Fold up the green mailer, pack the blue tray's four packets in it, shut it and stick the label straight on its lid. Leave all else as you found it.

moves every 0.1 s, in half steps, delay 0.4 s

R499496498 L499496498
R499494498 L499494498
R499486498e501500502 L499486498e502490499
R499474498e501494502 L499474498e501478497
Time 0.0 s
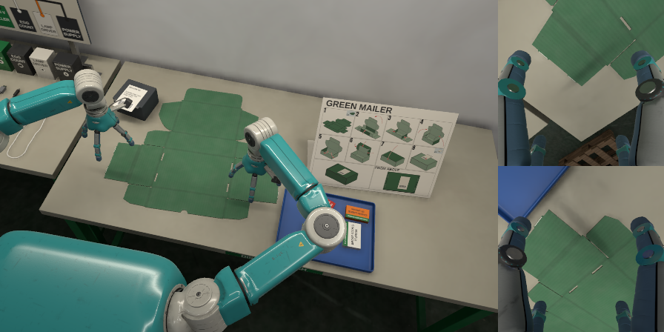C556 R519752412500600501402500517126t500427623i572500623m500572623r428500623e554711349 L406745438500600500599500483126t500573623i573500623m500427623r427500623e342707409

R501464497e498484501 L501464497e501468497
R498458496e498474501 L500458496e501460497
R499450498e498466501 L499448498e500452496
R499442498e496464502 L499442498e502448495
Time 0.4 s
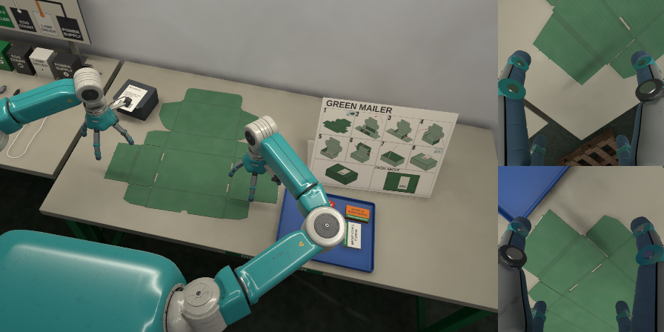C556 R519751412500600501402500517126t500427623i572500623m500572623r428500623e554711349 L405743438500600499599500483126t500573623i573500623m500427623r427500623e342706408

R499444498e496466502 L501444497e503452497
R499448498e496464502 L501448497e503454497
R501452497e498464501 L499454498e501456497
R501456497e498464501 L499454498e499456498
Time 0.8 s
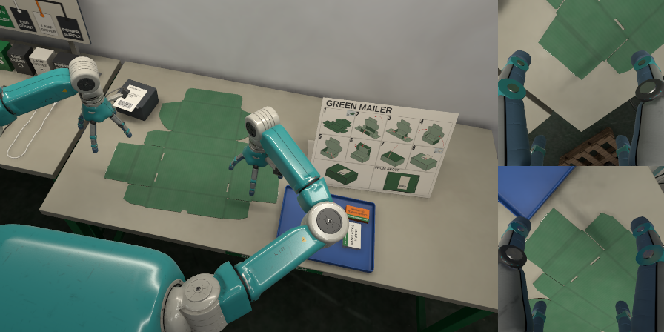C556 R519741411500600501402500517126t500427623i572500623m500572623r428500623e553705350 L405733438500600499599500483126t500573623i573500623m500427623r427500623e343697408

R499456498e498464501 L499454498e499458498
R499454498e498462501 L499454498e499456498
R499450498e498462501 L499452498e501454497
R499454498e498464501 L499454498e501458497
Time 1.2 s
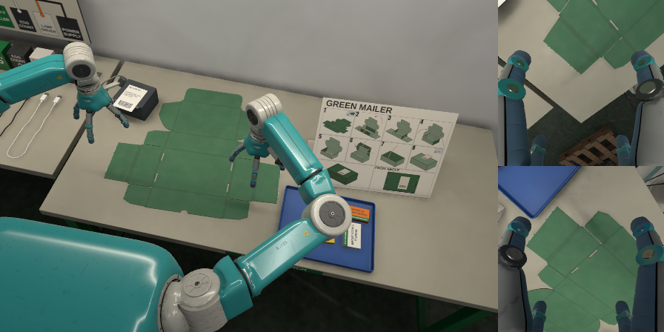C556 R519730411500600500402500517126t500427623i572500623m500572623r428500623e552697350 L406722438500600499599500483126t500573623i573500623m500427623r427500623e343686407

R499462498e498470501 L499462498e500464500
R499460498e500468500 L499460498e500462500
R499454498e498462501 L501454497e500456500
R499452498e498462501 L499452498e500456500
